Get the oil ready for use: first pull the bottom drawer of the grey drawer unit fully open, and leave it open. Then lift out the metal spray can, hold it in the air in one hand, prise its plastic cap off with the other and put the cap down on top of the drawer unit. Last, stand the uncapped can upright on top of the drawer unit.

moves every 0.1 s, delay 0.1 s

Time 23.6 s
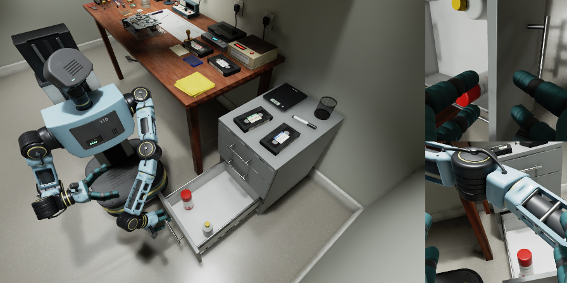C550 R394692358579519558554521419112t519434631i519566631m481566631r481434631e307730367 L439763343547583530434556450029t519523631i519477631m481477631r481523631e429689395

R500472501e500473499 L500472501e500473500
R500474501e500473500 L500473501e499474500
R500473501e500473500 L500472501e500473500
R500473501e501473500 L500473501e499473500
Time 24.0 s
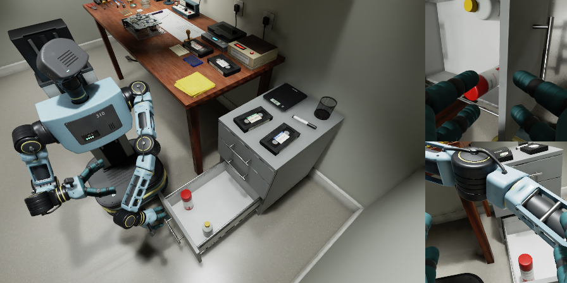C550 R394683358579519558554521419112t519434631i519566631m481566631r481434631e307721366 L439755343547583530434556450029t519523631i519477631m481477631r481523631e429680395

R501473501e501473500 L500473501e499473500
R501472501e501473500 L500472501e499473500
R500472501e500472500 L500472501e499473500
R500471501e500472500 L500471501e500473500
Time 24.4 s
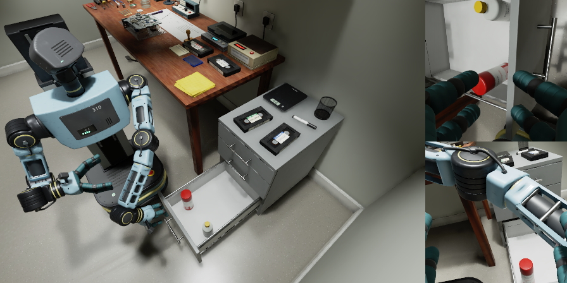C550 R394674358579519558554521419112t519434631i519566631m481566631r481434631e307712367 L439746343547583530434556450029t519523631i519477631m481477631r481523631e429671395

R500472501e500472500 L500472501e499473500
R500472501e500472500 L500472501e499473500
R500474501e500472501 L501473501e498473500
R500476501e499473503 L500476501e496475500
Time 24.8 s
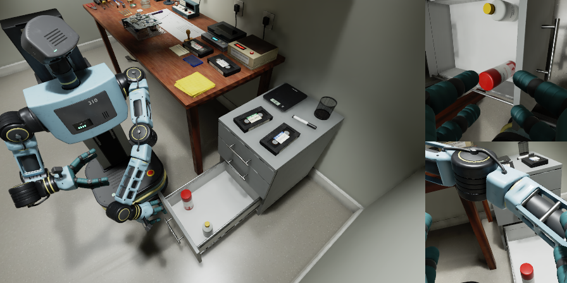C550 R394665358579519558554521419112t519434631i519566631m481566631r481434631e307703367 L439737343547583530434556450029t519523631i519477631m481477631r481523631e429662395

R500480501e498475504 L500480501e494478500
R500485501e499482503 L500485501e495484500
R500491501e499489501 Le497490500
hold
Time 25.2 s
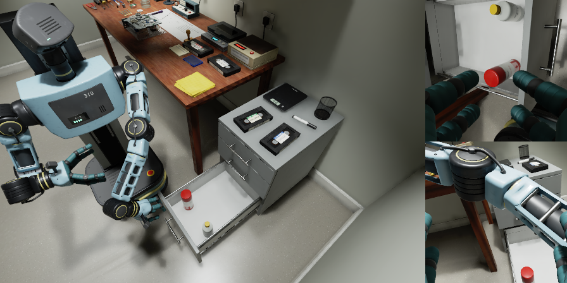C550 R394658358579518558554521419112t519434631i519566631m481566631r481434631e306695368 L439730343547583530434556450029t519523631i519477631m481477631r481523631e427654395

hold
L500498500
hold
hold
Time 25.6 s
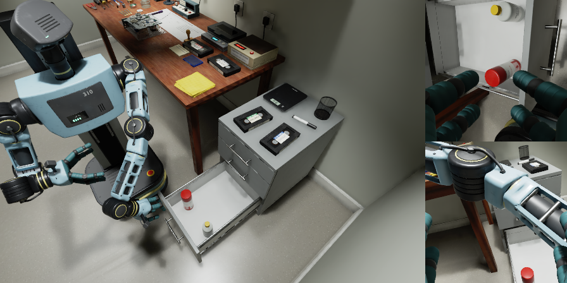C550 R394658358579519558554521419112t519434631i519566631m481566631r481434631e306694368 L439729343547583530434556450029t519523631i519477631m481477631r481523631e427653395

hold
L501499504498499499500t500507500i500494500m500494500r500507500
L501499508495497499500t500515500i500485500m500485500r500515500
L502500515491492498500m500486500
L503502521488488497500
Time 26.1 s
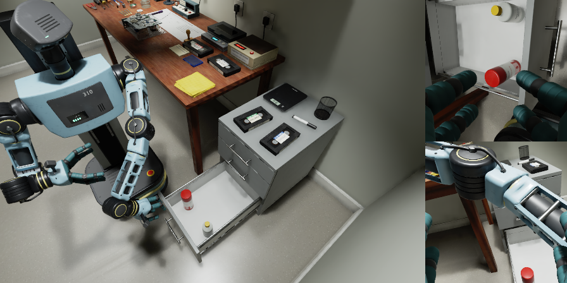C550 R394657358579518558554521419112t519434631i519566631m481566631r481434631e306694368 L439729343548583529435556448039t519528631i519473631m481472631r481527631e429653396

L503510526485485497500i500495500r500505500
L503519529483484496500t500505500i500495500m500495500r500506500
L502532530482484496500t500514500i500486500m500486500r500514500
L501543531482483496500
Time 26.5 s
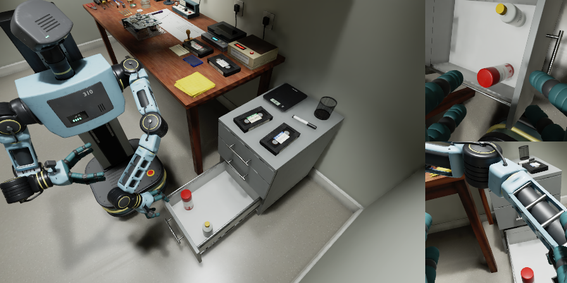C550 R394657358579518558554521419112t519434631i519566631m481566631r481434631e306694368 L440732350547585523446548431059t519538631i519462631m481462631r481538631e443653401

L501552533482483496500
L502555536482483496500r500505500
L503555540482484496500i500498500
L505553543482484496500
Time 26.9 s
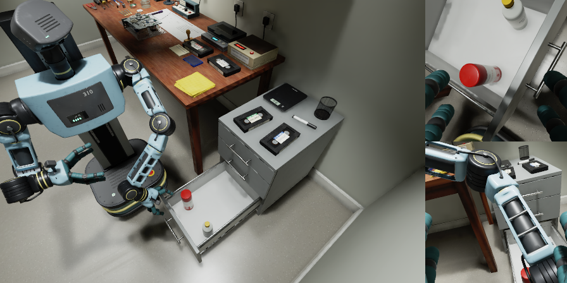C550 R394657358579519558554521419112t519434631i519566631m481566631r481434631e306694368 L440747360549586514463535414085t519551631i519450631m481450631r481550631e448660408

L507550548482483496500
L509547551482483497500
L511542553483484497500
L511538552484485497500
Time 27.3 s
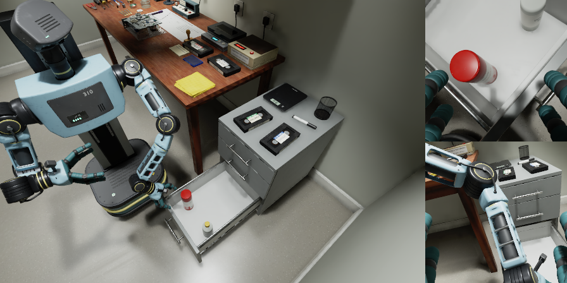C550 R394657358579519558554521419112t519434631i519566631m481566631r481434631e306694368 L442764375551586506482518403086t519551631i519449631m481449631r481551631e451669417

L509529543487488497500
L506520532490491498500
L504511519
hold
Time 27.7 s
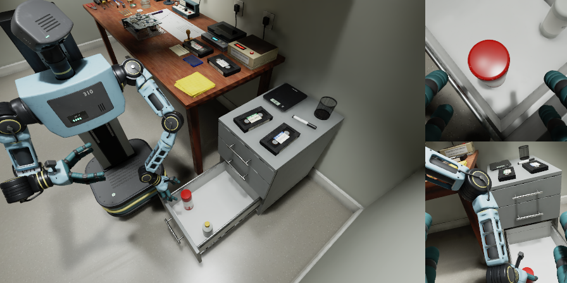C550 R394657358579519558554521419112t519434631i519566631m481566631r481434631e306694368 L445775389554584500496502400086t519551631i519449631m481449631r481551631e454674427

hold
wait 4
L501499499
hold
hold
